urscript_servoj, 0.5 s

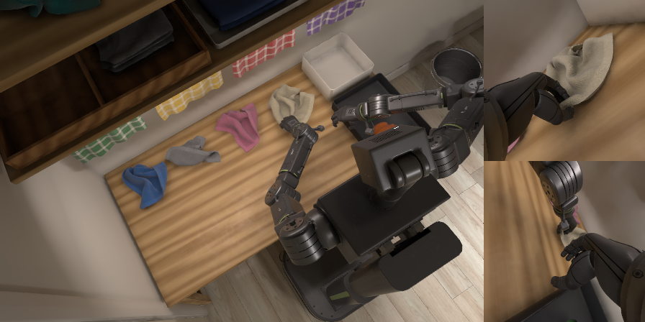R joints 44 72 -81 121 43 -33 24, 402 -227 916, 0 0 -100, 77 64 0, 42, tips 12 12 104, 17 66 105, 3 67 105, -11 67 102, -23 69 92. L joints 34 -6 -63 56 -14 -55 69, 545 -87 813, 14 -1 -99, -99 5 -14, 18, tips 13 -26 103, 18 -54 104, 4 -59 104, -10 -56 103, -23 -58 92. Torso joints 842. Base. Camera -40 342 2288, 36 -11 -93, -51 -85 -10
servoj([0.7724, 1.2643, -1.4218, 2.1103, 0.7495, -0.5693, 0.4236]) # right
rq_move(123) # right
set_thumb([0.012, 0.012, 0.104]) # right
set_index([0.017, 0.066, 0.105]) # right
set_middle([0.003, 0.067, 0.105]) # right
set_ring([-0.011, 0.067, 0.102]) # right
set_little([-0.023, 0.069, 0.092]) # right
servoj([0.5856, -0.1034, -1.1027, 0.9809, -0.2517, -0.9656, 1.1999]) # left
rq_move(199) # left
set_thumb([0.013, -0.026, 0.103]) # left
set_index([0.018, -0.054, 0.104]) # left
set_middle([0.004, -0.059, 0.104]) # left
set_ring([-0.010, -0.056, 0.103]) # left
set_little([-0.023, -0.058, 0.092]) # left
set_torso([0.842])
set_base([0.000, 0.000, 0.0000])

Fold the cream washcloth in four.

servoj([0.7722, 1.2652, -1.4215, 2.1113, 0.7491, -0.5695, 0.4240]) # right
rq_move(122) # right
set_index([0.017, 0.067, 0.105]) # right
set_little([-0.023, 0.070, 0.091]) # right
servoj([0.5837, -0.1031, -1.1043, 0.9791, -0.2551, -0.9635, 1.2040]) # left
rq_move(220) # left
set_thumb([0.013, -0.030, 0.102]) # left
set_index([0.018, -0.050, 0.104]) # left
set_middle([0.004, -0.053, 0.104]) # left
set_ring([-0.010, -0.050, 0.103]) # left
set_little([-0.024, -0.051, 0.092]) # left
set_base([0.000, 0.000, 0.0001])
